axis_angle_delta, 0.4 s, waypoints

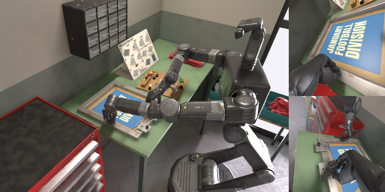R 440 -2 91, -4 7 -100, 89 46 -1, 14, tips 15 32 124, 21 62 125, 4 61 125, -13 63 121, -28 65 109. L 662 131 40, -7 15 -99, -50 85 16, 0, tips 13 -47 122, 21 -44 123, 5 -49 124, -12 -51 122, -28 -88 110. Base. Camera 343 1019 975, 12 -78 -61, -98 -19 5

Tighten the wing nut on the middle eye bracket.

right position: 0.1 2.1 -1.2; rotation: 0.10 0.07 0.99 26.7; gripper: 1.5; thumb: 0.0 0.0 0.0; index: 0.0 0.0 0.0; middle: 0.0 0.1 0.0; ring: 0.1 -0.1 0.0; little: 0.0 -0.1 0.0
left position: -0.4 0.3 -1.9; rotation: 0.21 0.98 0.02 0.8; gripper: 0.1; thumb: 0.8 -3.6 -2.4; index: -0.2 1.7 -1.0; middle: 0.0 1.0 -0.5; ring: 0.0 0.0 0.0; little: 0.0 0.1 0.1
base: 0.0 0.0 0.0
